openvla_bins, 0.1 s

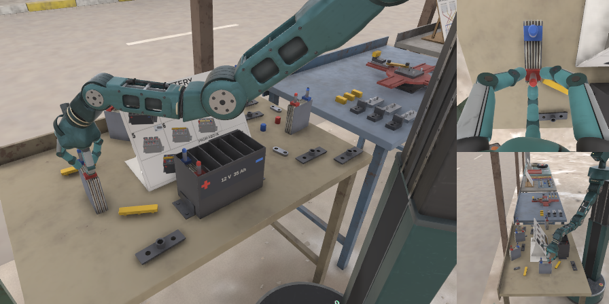R -368 32 832, -13 70 70, 99 3 15, 26, tips 0 -21 153, 19 11 153, -18 10 153. Base. Camera 664, 1 -82 -57

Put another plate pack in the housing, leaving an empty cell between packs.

128 128 128 128 128 128 34 128 133 128 124 125 128 132 126 128 128 128 128
